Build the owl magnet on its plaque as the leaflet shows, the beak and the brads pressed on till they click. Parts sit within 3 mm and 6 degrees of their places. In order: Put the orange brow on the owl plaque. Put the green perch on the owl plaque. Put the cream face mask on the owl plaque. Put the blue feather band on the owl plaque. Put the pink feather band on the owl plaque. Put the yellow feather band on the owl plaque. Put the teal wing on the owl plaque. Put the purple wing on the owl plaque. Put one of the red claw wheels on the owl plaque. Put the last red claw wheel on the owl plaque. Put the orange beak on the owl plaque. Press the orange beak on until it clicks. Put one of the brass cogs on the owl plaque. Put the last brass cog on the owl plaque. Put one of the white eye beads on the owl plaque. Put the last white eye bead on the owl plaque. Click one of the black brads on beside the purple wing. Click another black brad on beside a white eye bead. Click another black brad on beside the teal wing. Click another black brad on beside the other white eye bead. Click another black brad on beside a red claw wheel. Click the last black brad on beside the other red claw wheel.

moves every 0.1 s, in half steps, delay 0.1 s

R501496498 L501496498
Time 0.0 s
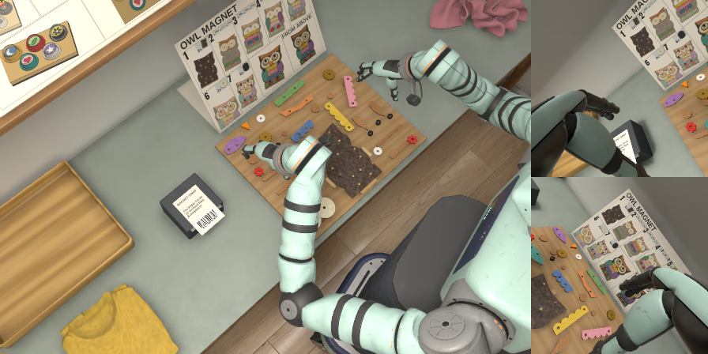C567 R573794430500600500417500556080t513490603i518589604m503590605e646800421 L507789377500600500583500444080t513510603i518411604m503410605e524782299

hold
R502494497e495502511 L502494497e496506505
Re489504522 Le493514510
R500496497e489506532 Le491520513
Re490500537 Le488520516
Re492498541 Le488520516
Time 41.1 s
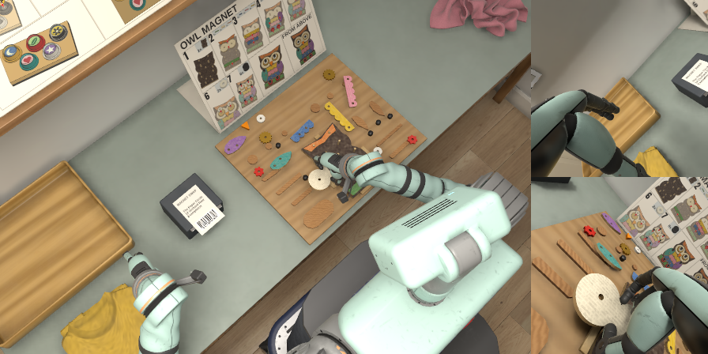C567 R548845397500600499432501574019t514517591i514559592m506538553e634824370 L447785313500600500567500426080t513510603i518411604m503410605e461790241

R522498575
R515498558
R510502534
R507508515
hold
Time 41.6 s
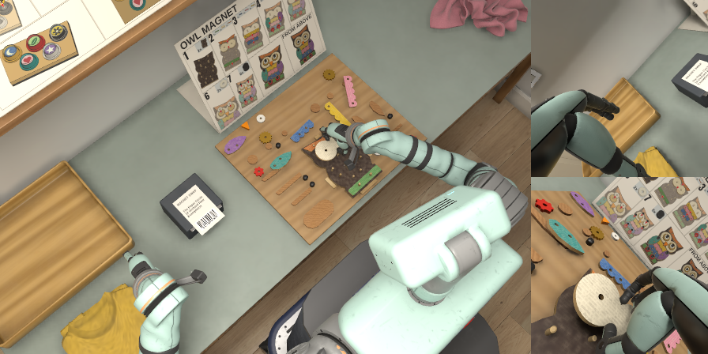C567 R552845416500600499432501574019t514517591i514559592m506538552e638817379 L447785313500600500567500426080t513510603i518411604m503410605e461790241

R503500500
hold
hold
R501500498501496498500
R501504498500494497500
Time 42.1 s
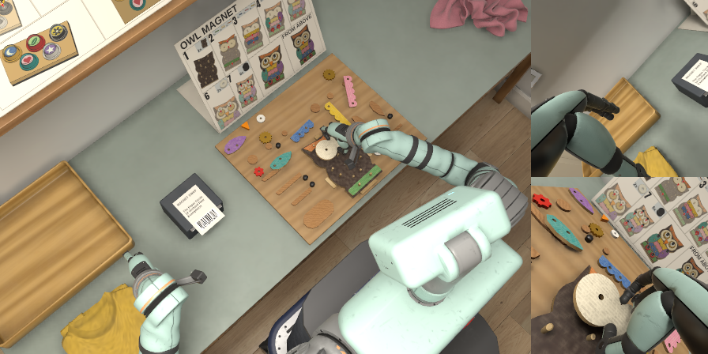C567 R553846416500600500432500573019t514517591i514559592m506538552e638817379 L447785313500600500567500426080t513510603i518411604m503410605e461790241

R501504498
R501502498500498497500
R501504498
R501506498
hold
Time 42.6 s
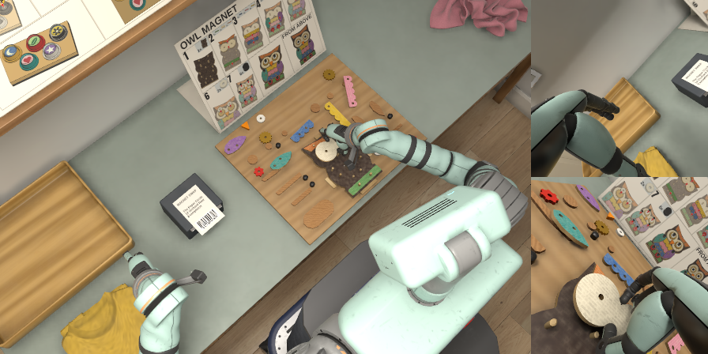C567 R552848416502600499430502571019t514517591i514559592m506538552e638817380 L447785313500600500567500426080t513510603i518411604m503410605e461790241

hold
hold
R501504498
R501510498
R503510500500498500500
R501508498t499507497i501492497
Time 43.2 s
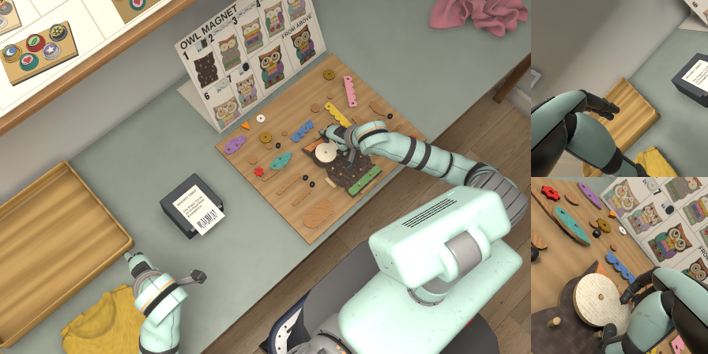C567 R552850416502600499430502572019t514517591i514559592m506538552e638817379 L447785313500600500567500426080t513510603i518411604m503410605e461790241

R501504498t500502499i501497499
Rt500499500i500501500
Rt500498500
Rt500497500i500502500
Rt500497500i500503500
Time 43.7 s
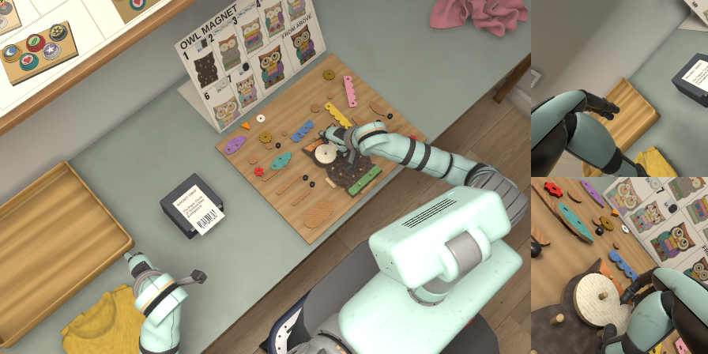C567 R553851416503600499430502571020t514516591i514560592m506538552e638817379 L447785313500600500567500426080t513510603i518411604m503410605e461790241

Rt499495500i499505500
hold
hold
hold
Rt500499500
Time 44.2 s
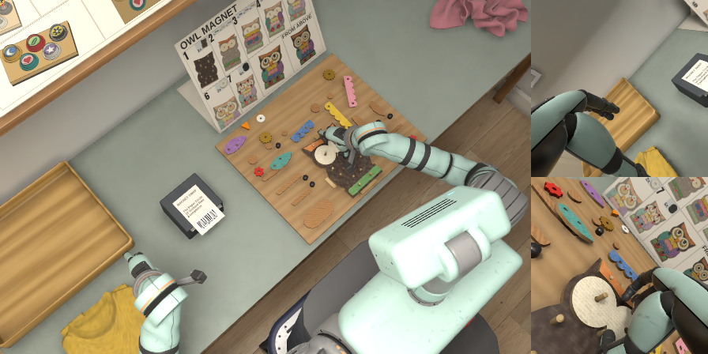C567 R552851416503600499430502571028t513510591i513565592m506538552e638817379 L447785313500600500567500426080t513510603i518411604m503410605e461790241

Rt500501500i500501500m500500502
Rt500502500m500499505
hold
R502496501m500500505
R502490501t500502500m500500503
R500482500t500504499i500497500m500500505
R492472504t501505500i501495500
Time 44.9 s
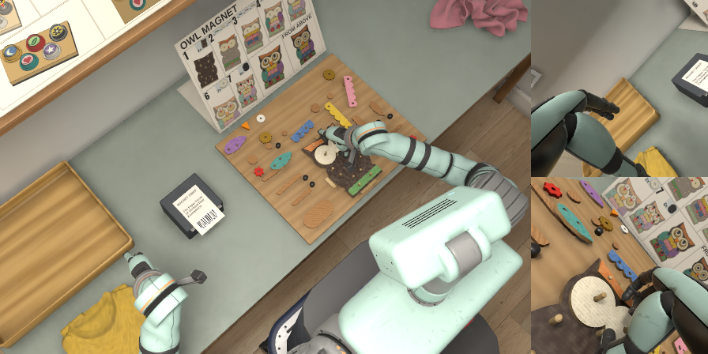C567 R553851416503600499430502571027t513512591i513566592m506537559e638817379 L447785313500600500567500426080t513510603i518411604m503410605e461790241

R479466515498502499500t501504500
R460474530
R442486545497502498500t500499500
R439498547497502498500t499500499i500496499m500500499
R444506543498502499500i500499500m499500500
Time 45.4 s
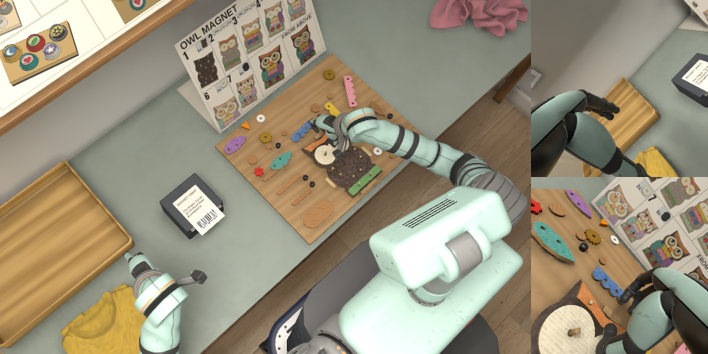C567 R542845424504600497431505572020t514516591i514561592m506537562e624816388 L447785313500600500567500426080t513510603i518411604m503410605e461790241

R458516534498502499500t500501500i500501500
R473522520
R487520511500502500500
R498514503
R500508500
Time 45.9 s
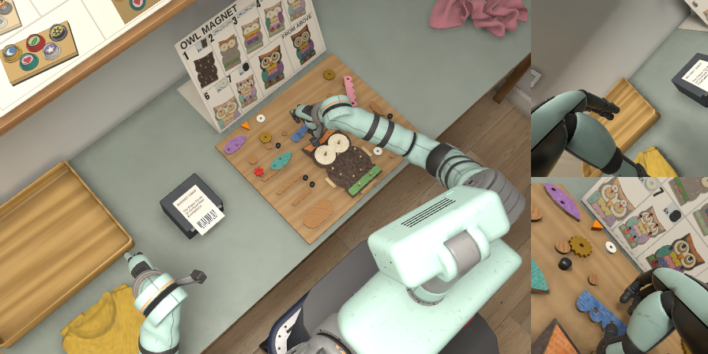C567 R533850431506600495432508573019t514517591i514561592m505537562e616815390 L447785313500600500567500426080t513510603i518411604m503410605e461790241

hold
hold
R503496500
hold
R504502498500500503500
R502508497
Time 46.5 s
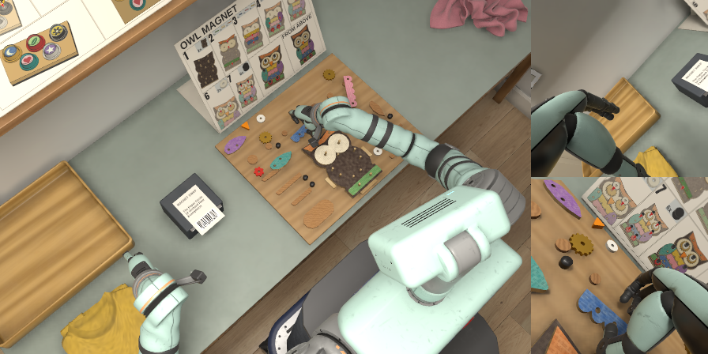C567 R533851431505600495432507573019t514517591i514561592m505537562e615815390 L447785313500600500567500426080t513510603i518411604m503410605e461790241

R501514498
R503518500
R503514500
R501510498
hold
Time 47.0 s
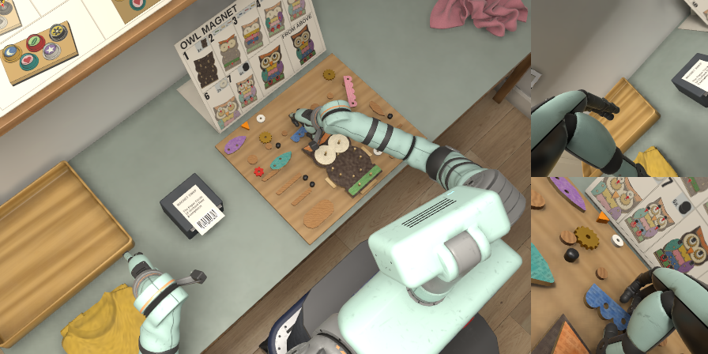C567 R533855431504600495432507573019t514517591i514561592m505537562e616816389 L447785313500600500567500426080t513510603i518411604m503410605e461790241

hold
Rt501503500i500498501
Rt501505500i500496501
Ri500496501
Rt500503500i500495500
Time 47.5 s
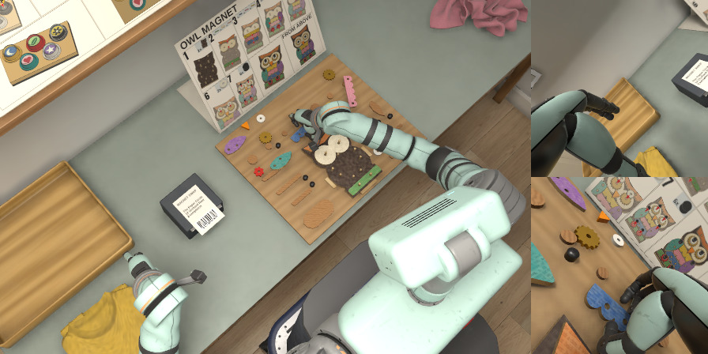C567 R533856431504600495432506573015t514520591i514560591m505537562e616816389 L447785313500600500567500426080t513510603i518411604m503410605e461790241

R504502498t500502500i501495500
Ri501495500
Rt500502500i500495501
Rt500502500i500496501
Rt500503500i500495501
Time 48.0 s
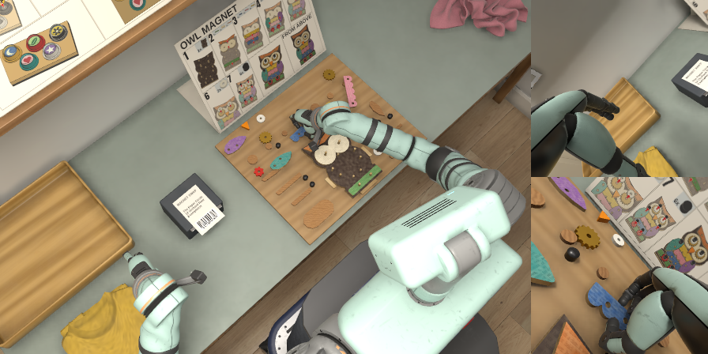C567 R533856431504600495432506573009t514524591i515555591m505537562e616816389 L447785313500600500567500426080t513510603i518411604m503410605e461790241

Rt500499499i500499499
Rt500501498i500497498m501500498
Rm501500497
Rt500502499
R502492497i500497500m500500497
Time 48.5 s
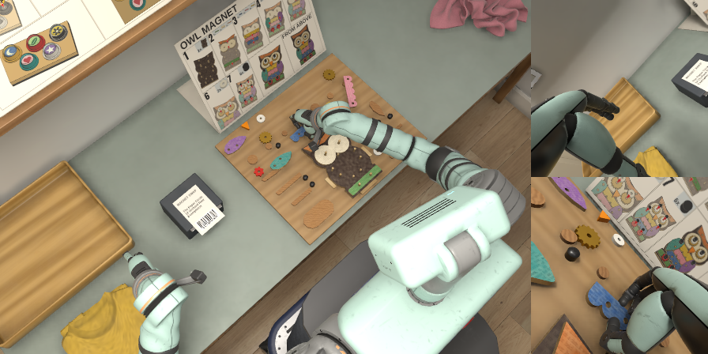C567 R533856431504600495432506573009t514524590i515554591m506537560e616816389 L447785313500600500567500426080t513510603i518411604m503410605e461790241

R502484497
R503476500m500500497
R507470498
R520460483498502499500
R538454466495502496500
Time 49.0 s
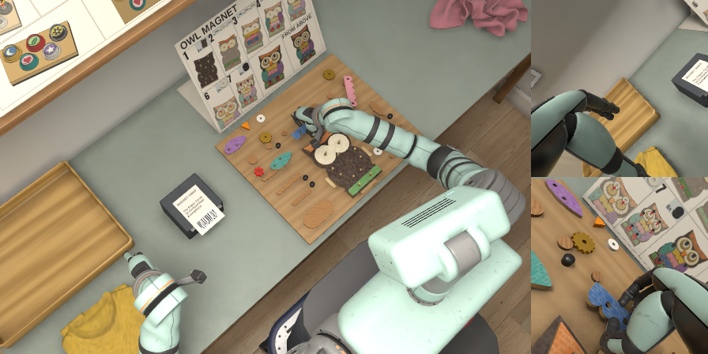C567 R534851430504600495432507573009t514524590i515554592m506537556e617815389 L447785313500600500567500426080t513510603i518411604m503410605e461790241

R561464448494504495500
R576478434493504492500
R581490430493504492500
R582496429492506494500
R581500430490504493500
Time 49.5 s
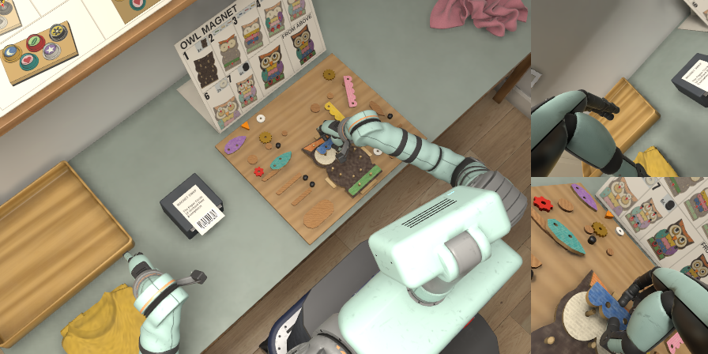C567 R552844414508599490435513575008t514524590i515554592m506537556e630818383 L447785313500600500567500426080t513510603i518411604m503410605e461790241

R573502434492504491500
R558512448493504492500
R543522462
R527522477497502498500
R512518491
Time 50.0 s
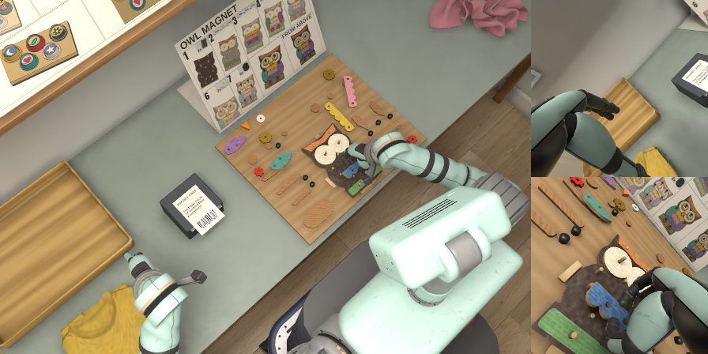C567 R568847400512598485439520576009t514524590i515554592m506537556e646818371 L447785313500600500567500426080t513510603i518411604m503410605e461790241

R504510498498500499500
hold
hold
hold
hold
R502498497505498504500
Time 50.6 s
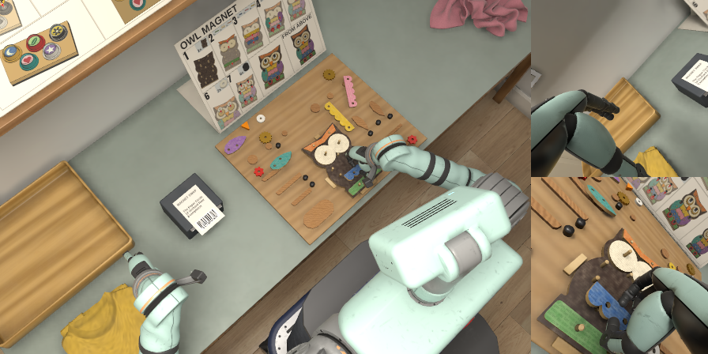C567 R569850399513598484439521576009t514524590i515554592m506537556e648818370 L447785313500600500567500426080t513510603i518411604m503410605e461790241

R502498497510496507500
R504500495514496508500
R504502495517496510500
R502504497513496509500
R503508500506498505500
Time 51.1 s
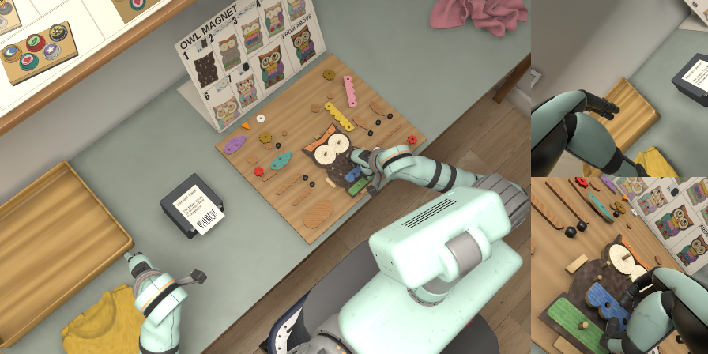C567 R569850399507600495435508576008t514524590i515554592m506537556e652817366 L447785313500600500567500426080t513510603i518411604m503410605e461790241

R503510500
R501508498
hold
hold
hold
hold
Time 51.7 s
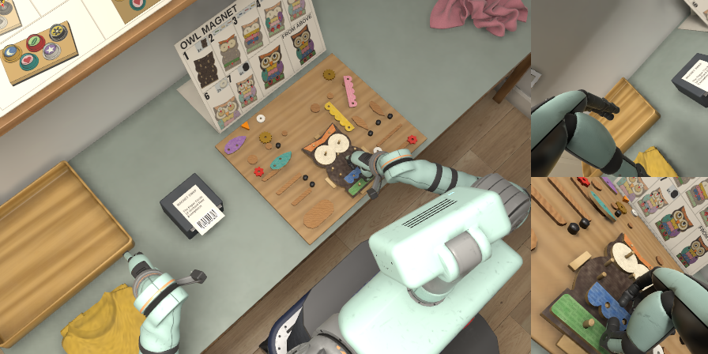C567 R569852399505600497435506576009t514524590i515554592m506537556e653817365 L447785313500600500567500426080t513510603i518411604m503410605e461790241

Rt500501500
Ri500499500
Rt500499500i500501500
Rt500498500i500502500
Rt500497500i500502500
Rt499496500i499504500m500500501
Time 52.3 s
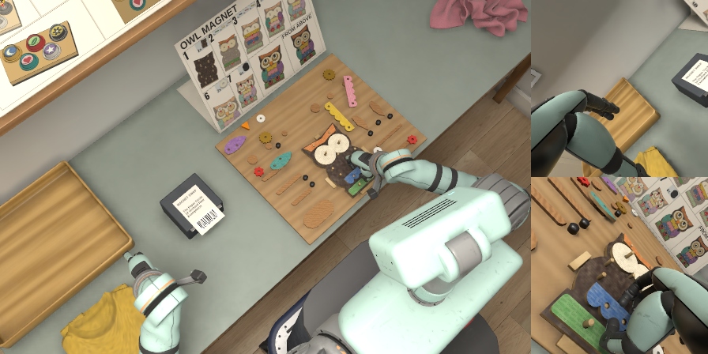C567 R569852399506600497435506576010t514523590i515555592m506537556e653817365 L447785313500600500567500426080t513510603i518411604m503410605e461790241

Ri499505500m500500503
Rt500498500m500500505
hold
Rm500500503
hold
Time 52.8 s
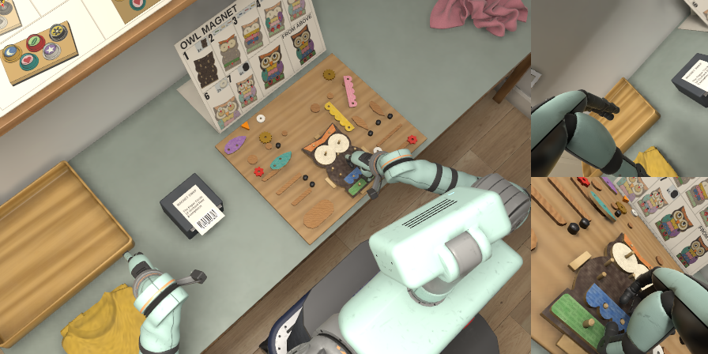C567 R569852399506600497435506576017t514519590i514560592m506537560e653817365 L447785313500600500567500426080t513510603i518411604m503410605e461790241

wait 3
R501496498
R501488498
R502478501500498500500t500499500i500501500
R501468516502494501500
R500462534502486501500
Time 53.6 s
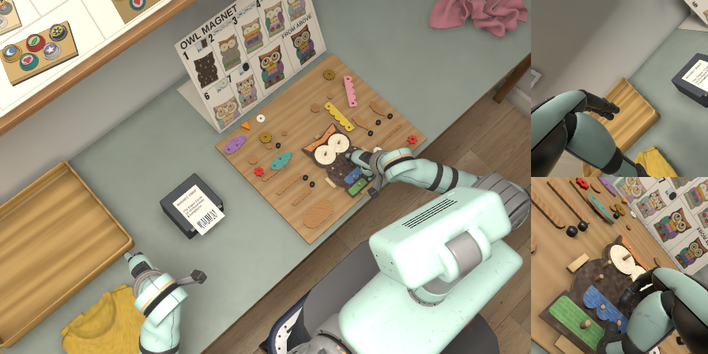C567 R569850399506600497434506575017t514519590i514561592m506537562e653816365 L447785313500600500567500426080t513510603i518411604m503410605e461790241

R501472560502474501500
R501484587503464502500
R500490602505460504500
R500494604504458505500
R499496606505456506500
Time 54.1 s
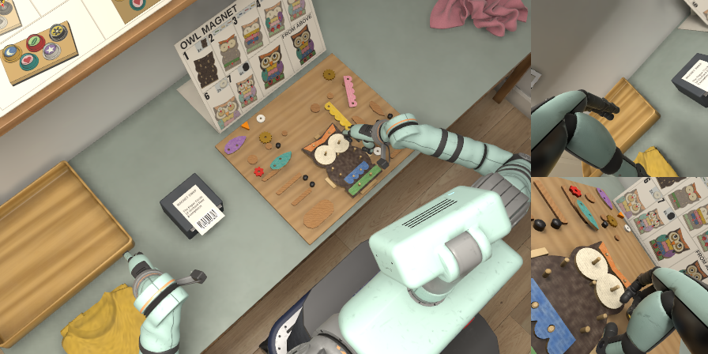C567 R568845418505600501417504555018t514518590i514561592m506537562e656805382 L447785313500600500567500426080t513510603i518411604m503410605e461790241

R500496609505456506500
R500496609502458507500e461474550
R499496606502460507500e442492545
R499498596505462506500
R500500584504464505500
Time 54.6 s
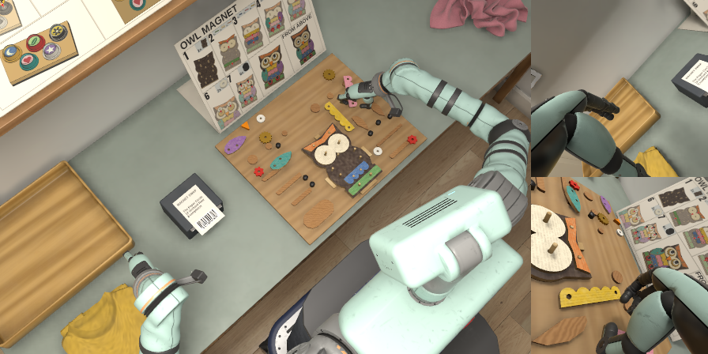C567 R568845451497600504401497513018t514518590i514561592m506537562e643795400 L447785313500600500567500426080t513510603i518411604m503410605e461790241

R500510564502472504500
R500520544503482502500
R501522523504490501500
R500518507503496500500
R502508501501498498500
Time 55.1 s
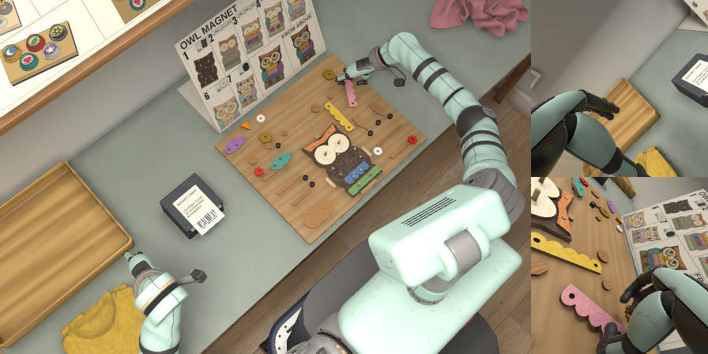C567 R567849465493600504400493494018t514518590i514561592m506537562e630795405 L447785313500600500567500426080t513510603i518411604m503410605e461790241

hold
hold
hold
hold
R500502497
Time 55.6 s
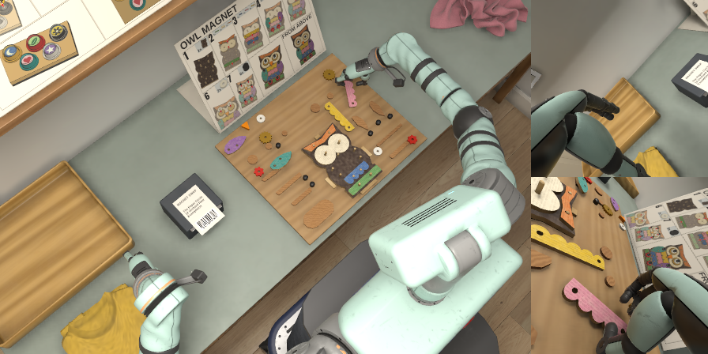C567 R567850465493600505400494493018t514518590i514561592m506537562e629796406 L447785313500600500567500426080t513510603i518411604m503410605e461790241

R500506497
R500512497
R500518497
R501518498
R501512498t500503500i500497500
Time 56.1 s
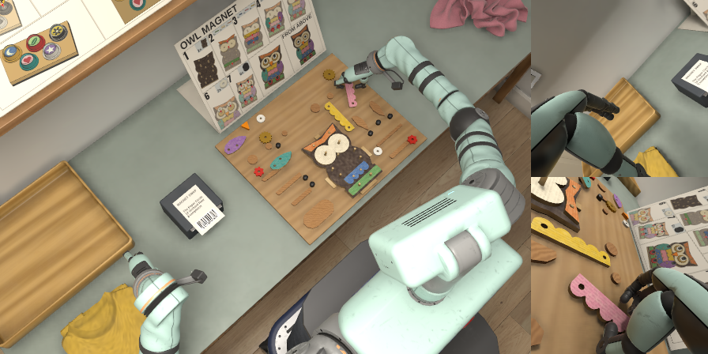C567 R567854465493600505400494493018t514518590i514561592m506537562e627797405 L447785313500600500567500426080t513510603i518411604m503410605e461790241

Rt500505500i500495500
Ri501495500
Ri501495500
Ri501495500
Rt500502500i500495500
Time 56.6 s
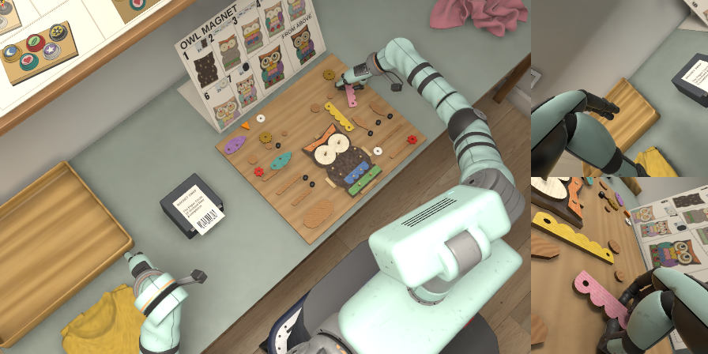C567 R567855465493600505400494493010t514523590i515555592m506537562e626798405 L447785313500600500567500426080t513510603i518411604m503410605e461790241

Rt500499500i500499500
Rt500501499i500498498m500500499
Rm500500497
R501492498t501503499i501496499
R501484498m500500497
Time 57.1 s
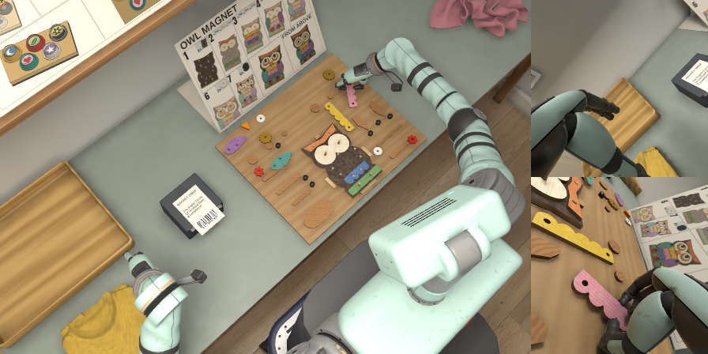C567 R567855465493600505400494493009t514523590i515553591m506537560e626797405 L447785313500600500567500426080t513510603i518411604m503410605e461790241

R500478497m500500497
R500474493500502500500
R500464483500508500500m500500498
R501456468500516500500
R503462442498526499500
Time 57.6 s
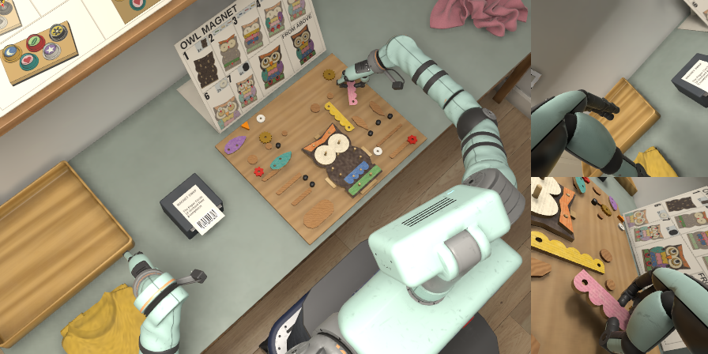C567 R567848463494600505400494497008t515524590i515553592m506537556e631796405 L447785313500600500567500426080t513510603i518411604m503410605e461790241

R500474418497536498500
R498486404497542498500
R498494397496546499500e560504459
R497498396496546499500e543520455
R497498396494546501500e527534450
